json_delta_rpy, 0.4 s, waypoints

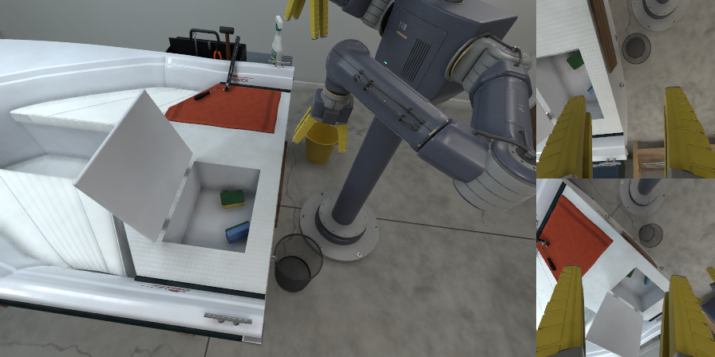R 429 -123 1297, 0 0 -100, -8 100 0, 110. L 506 151 1110, 4 -4 -100, -80 60 -5, 101. Camera 893 575 1630, -30 -55 -78, -90 42 5

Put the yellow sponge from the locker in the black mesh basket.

{"right": {"position": {"x": 0.1, "y": -0.1, "z": -0.1}}, "left": {"position": {"x": 43.5, "y": -27.8, "z": -46.3}, "rotation": {"roll": -1.9, "pitch": -0.4, "yaw": 16.8}, "grip": 0.89}}
